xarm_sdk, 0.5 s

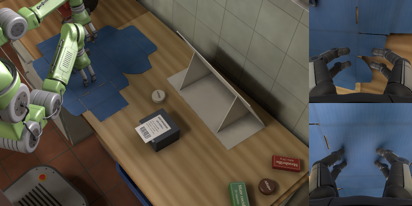R 483 19 26, 1 0 -100, 17 99 1, 75, tips 18 -46 147, 18 45 146, -18 45 147, -18 -46 146. L 639 161 43, -3 -20 -98, 16 96 -20, 46, tips 18 31 131, 18 -30 131, -18 -30 131, -18 31 131. Base. Camera -92 -913 1298, 43 39 -82, 67 -75 0
right.set_servo_cartesian([482.6, 18.8, 26.2, 179.7, 0.5, 170.4])
right.set_gripper_position(508)
right.move_thumb(18.4, -45.9, 146.7)
right.move_index(18.4, 45.5, 146.3)
right.move_middle(-18.4, 45.4, 146.5)
right.move_ring(-18.4, -45.6, 146.1)
left.set_servo_cartesian([638.6, 161.3, 43.3, -168.2, 0.0, 170.3])
left.set_gripper_position(307)
left.move_thumb(18.4, 31.1, 130.8)
left.move_index(18.4, -30.4, 130.7)
left.move_middle(-18.4, -30.4, 130.7)
left.move_ring(-18.4, 31.0, 130.7)
base.move(0.0, 0.0, 0.0)

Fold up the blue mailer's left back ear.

right.set_servo_cartesian([488.9, 1.0, 15.5, 179.9, 0.0, 170.4])
right.set_gripper_position(511)
right.move_thumb(18.4, -45.8, 146.7)
right.move_index(18.4, 46.3, 146.8)
right.move_middle(-18.4, 45.3, 146.4)
right.move_ring(-18.4, -45.2, 146.7)
left.set_servo_cartesian([639.3, 162.0, 41.8, -168.1, 0.0, 170.4])
left.set_gripper_position(309)
left.move_index(18.4, -30.7, 130.8)
left.move_middle(-18.4, -30.7, 130.8)
left.move_ring(-18.4, 30.7, 130.8)
base.move(0.0, 0.1, 0.0)
